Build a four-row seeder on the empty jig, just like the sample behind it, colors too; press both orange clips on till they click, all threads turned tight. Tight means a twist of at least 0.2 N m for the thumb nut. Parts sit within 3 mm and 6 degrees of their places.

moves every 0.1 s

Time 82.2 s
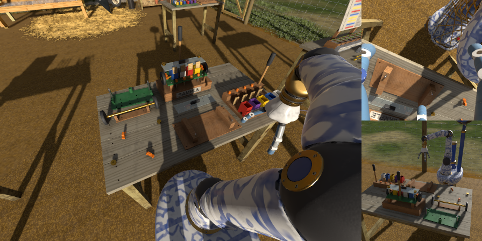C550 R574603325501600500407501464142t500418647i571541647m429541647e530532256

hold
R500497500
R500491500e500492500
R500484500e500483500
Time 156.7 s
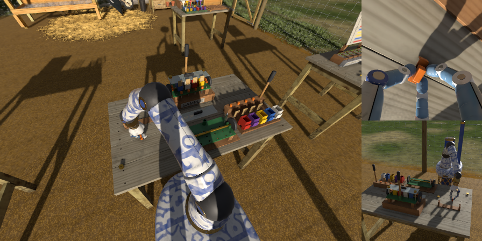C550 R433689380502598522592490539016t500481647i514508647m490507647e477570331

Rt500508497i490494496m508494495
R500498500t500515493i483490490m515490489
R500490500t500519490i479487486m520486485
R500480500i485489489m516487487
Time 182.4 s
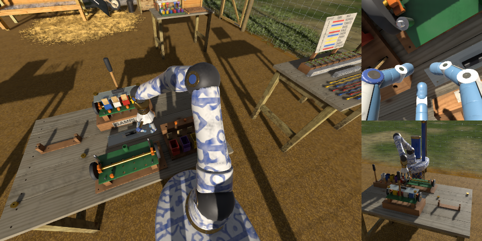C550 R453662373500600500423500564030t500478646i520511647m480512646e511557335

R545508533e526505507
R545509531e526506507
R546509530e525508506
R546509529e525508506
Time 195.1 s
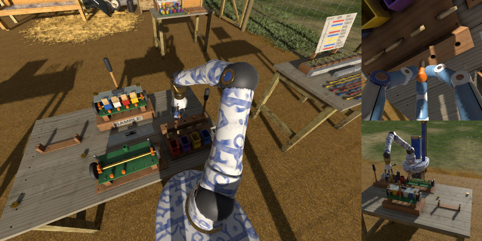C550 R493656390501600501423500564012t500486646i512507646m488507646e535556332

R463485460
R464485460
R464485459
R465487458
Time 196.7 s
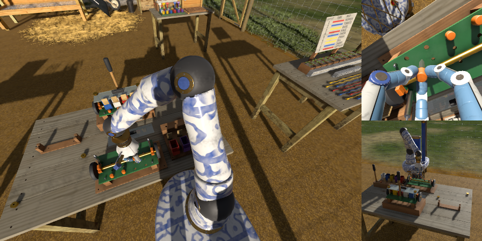C550 R439659324500600500423500564012t500486646i512507646m488507646e502544316

R488510483
R494505491
R498501497
hold
R500500500
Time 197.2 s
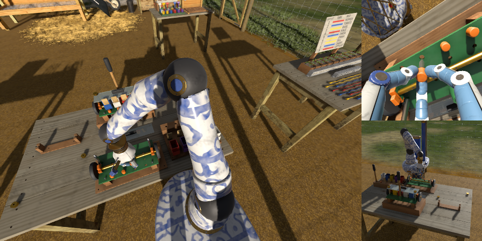C550 R436661321500600500423500564012t500486646i512507646m488507646e498545316

hold
R500504501
R500508501m516489489
R500511500
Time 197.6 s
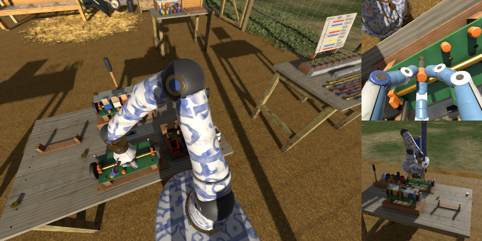C550 R436663321500600500423500564012t500486646i512507646m488507646e497546317

R500514500
R500515500
R500515500
R500515500
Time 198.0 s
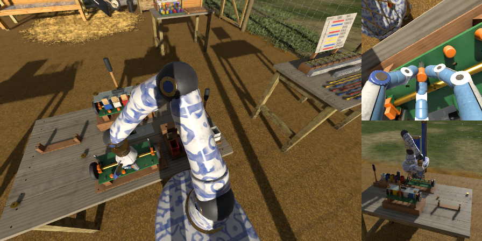C550 R436670321500600500423500564012t500486646i512507646m488507646e494549320

R500515500500500500500
R500515500
R501513500
R501507499
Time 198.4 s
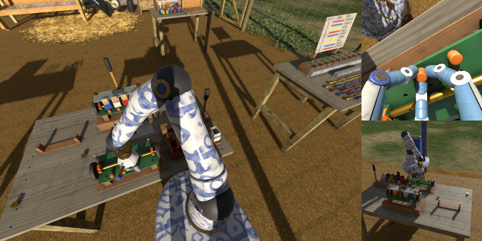C550 R436676321500600500423500564012t500486646i512507646m488507646e490552322

R500502500
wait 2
R500500500t500511494i487492492m512492492
Rt500504498i495497498m504497498
Rt500499500i501500500m499500500
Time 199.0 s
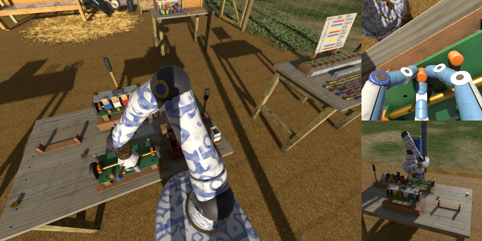C550 R436676321500600500423500564012t500485646i512507646m488507646e490552322

R500498500t500499500i501501500m499501500
R501488501t500498500i502501500m499501500
R505477504t500498500m499501500
R516471513t500494500i505503500m495503500
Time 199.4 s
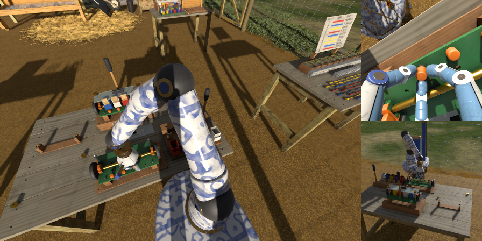C550 R437671322500600500423500564017t500483646i514508647m486508646e493549320

R528471524i505503500
R536475532i505503500m495503500e541486496
R539480536
R541487539t500499500
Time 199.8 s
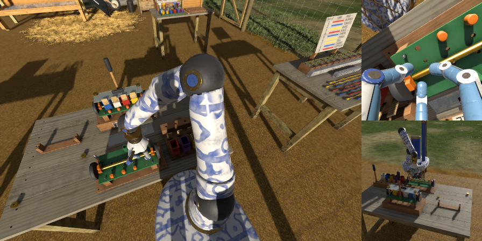C550 R450661334499600500423499564028t500478646i519511646m481511646e509543317

R541491541
R540496542
R540500543
R539503543e524509512
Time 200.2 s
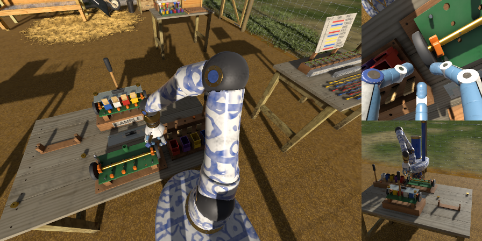C550 R468658351499600500423500564030t500477646i520511647m480511646e521543318

R538505542
R538507542
R538508543
R538508542
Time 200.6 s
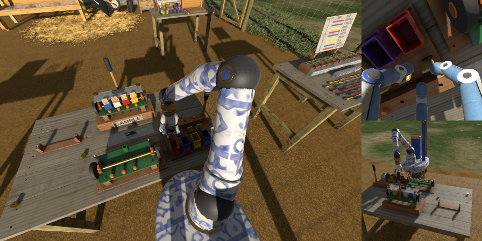C550 R484661369500600500423500564030t500477646i520511647m480511646e530548324

R538509542
R538509543e521520517
R537509543
R538509542
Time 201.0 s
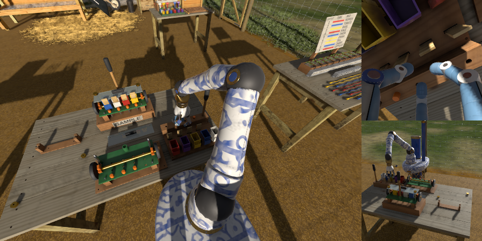C550 R500665386500600500423500564030t500477646i520511647m480511646e539556331

R537509542
R533508538501500500500
R529507532
R521505525
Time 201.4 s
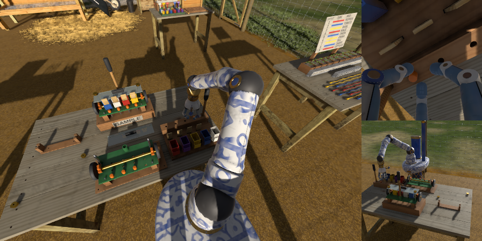C550 R515668402500600499423500564030t500477646i520511647m480511646e545566337

R515504519
R508502510
R503500503
hold
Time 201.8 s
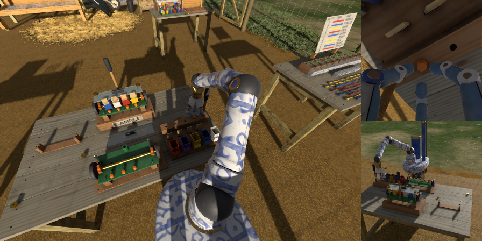C550 R519669407500600500423500564030t500477646i520511647m480511646e546569340

hold
hold
hold
R499500500
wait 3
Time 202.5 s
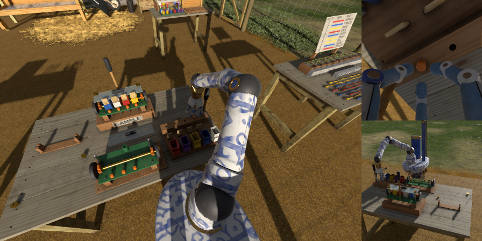C550 R519669407500600501423500564030t500477646i520511647m480511646e545569340

R500507500e503506503
R500515500t500502500i498499500m502499500
R501518500t500504500i496498500m504498500
R501515500t500504500
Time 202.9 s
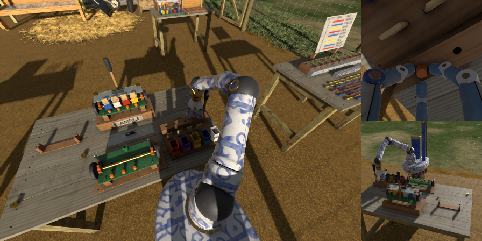C550 R519675407500600500423500564025t500480646i518510647m482510646e546572341

R500509500t500504500i496498500m504498500
Rt500504500i496497500m504498500
Rt500504500i496497500m504498500
Rt500504500i496497500m504498500
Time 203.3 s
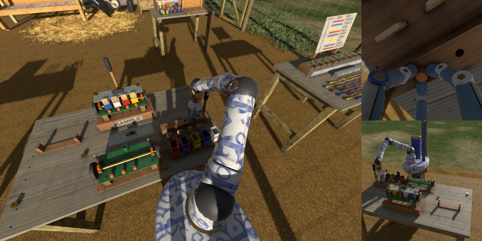C550 R519677407500600500423500564015t500484647i514508647m486508647e546573342

Rt500504500i495498500m504497500
Rt500502499i496498498m503498498
Rt500508496i489494493m510494494
Rt500513493i482490488m517490489
Rt500515492i481489488m519490488
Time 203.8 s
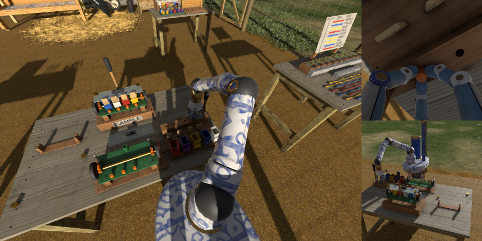C550 R519677407500600500423500564012t500485646i512507646m488507646e546573342

Ri482490489
R500494500i483490489m518490489
R500483500
R500474500t500513493
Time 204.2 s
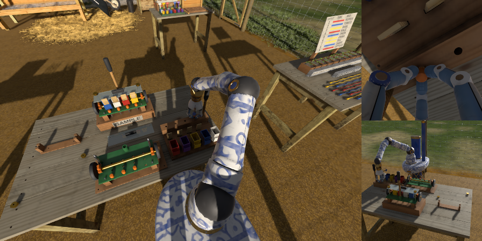C550 R519674407500600501423500564012t500486646i512507646m488507646e546571341

R500471500t500509495i488493493m512493493
R497471495
R490474487
R482478475
